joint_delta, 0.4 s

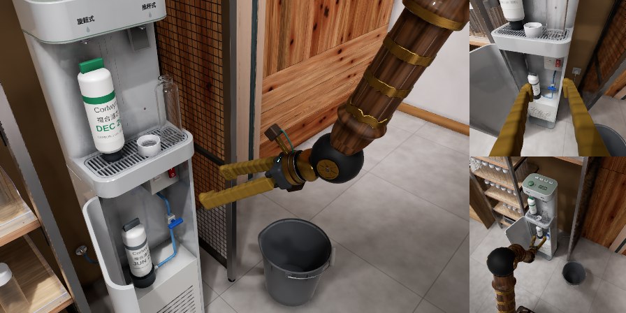R joints -22 32 129 9 -37 -11, 863 303 812, 79 22 -57, 33 -94 11, 80. Camera 336 759 1403, 58 -56 -59, -70 -72 0

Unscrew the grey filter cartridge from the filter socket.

R408609434719388519500
